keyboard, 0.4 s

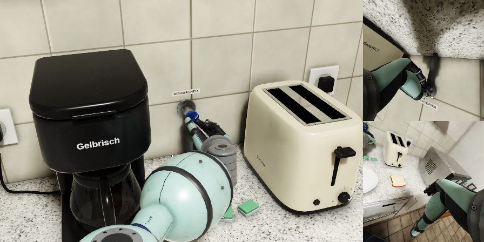R 356 280 151, 0 100 0, 49 0 87, 96, tips 15 -12 123, 21 106 124, 4 106 125, -13 107 122. L 21 429 766, -47 -24 85, -55 -67 -50, 3, tips 17 -26 125, 20 -44 117, 5 -45 115, -9 -31 78. Camera 1445, -1 48 88, 100 2 0

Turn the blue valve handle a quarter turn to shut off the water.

L> d3 r3 s3 i3 l13 x3 thumb 0 -10 -3 index -1 2 0 middle 0 2 1
